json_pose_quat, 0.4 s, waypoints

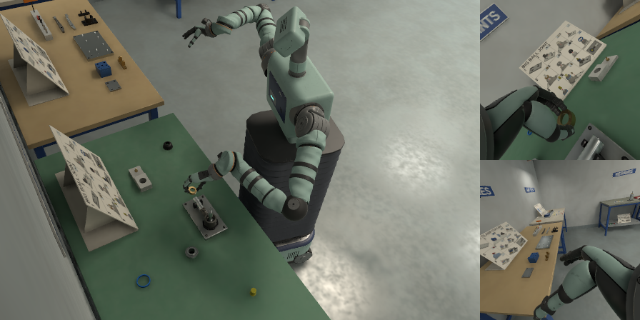R 358 -459 1148, 78 9 -62, 1 -99 -13, 81, tips 13 -10 103, 18 89 104, 3 90 105. L 492 211 933, 26 -5 -97, -97 0 -26, 26, tips 12 -19 104, 20 -58 105, 5 -59 105. Base. Camera 717 1206 2235, -25 -62 -74, -95 30 8
{"right": {"position": [0.358, -0.459, 1.148], "rotation": [0.060, -0.899, 0.022, -0.433], "gripper": 0.081, "thumb": [0.013, -0.010, 0.103], "index": [0.018, 0.089, 0.104], "middle": [0.003, 0.090, 0.105]}, "left": {"position": [0.492, 0.211, 0.933], "rotation": [0.075, -0.700, 0.702, -0.109], "gripper": 0.026, "thumb": [0.012, -0.019, 0.104], "index": [0.020, -0.058, 0.105], "middle": [0.005, -0.059, 0.105]}, "base": [0.000, 0.000, 0.000]}

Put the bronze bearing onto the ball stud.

{"right": {"rotation": [0.059, -0.899, 0.022, -0.433]}, "left": {"position": [0.451, 0.314, 0.962], "rotation": [0.013, -0.618, 0.786, -0.017], "gripper": 0.012, "thumb": [0.014, -0.035, 0.101], "index": [0.019, -0.050, 0.103], "middle": [0.005, -0.051, 0.102]}}
